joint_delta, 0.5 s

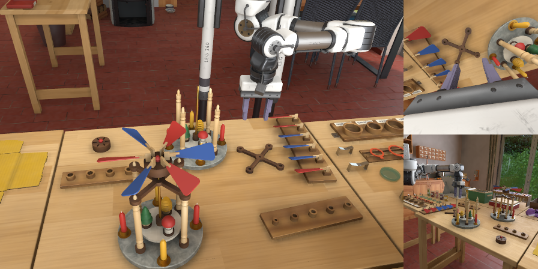R joints -61 96 80 126 79 94 -68, 622 -13 169, 0 0 -100, 4 -100 0, 52. Torso joints 655. Base. Camera 1451 -190 703, -80 2 -59, -1 100 5

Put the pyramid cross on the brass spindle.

R444438636515633429468499
